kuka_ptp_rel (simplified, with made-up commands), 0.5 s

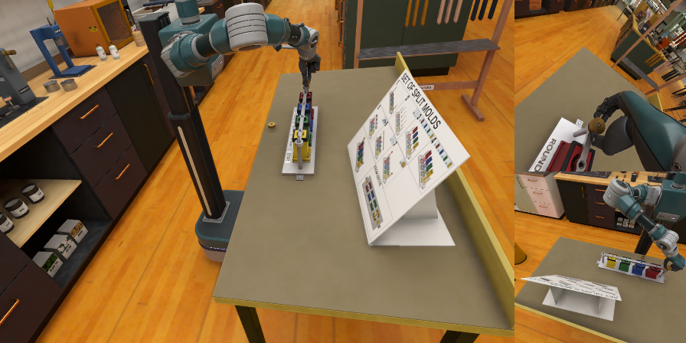R joints 112 28 -118 108 123 -34 -30, 446 73 990, 0 0 -100, 0 100 0, 25, tips 15 28 124, 24 67 125, 6 68 125, -10 43 56, -22 41 51. Torso joints 690. Base. Camera 592 -1074 1481, -27 73 -62, 96 23 -14

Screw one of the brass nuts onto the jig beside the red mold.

PTP_REL {A1 22.36, A2 -18.38, A3 -24.76, A4 7.95, A5 -8.93, A6 28.13, A7 42.94}
GRIP(9.9)
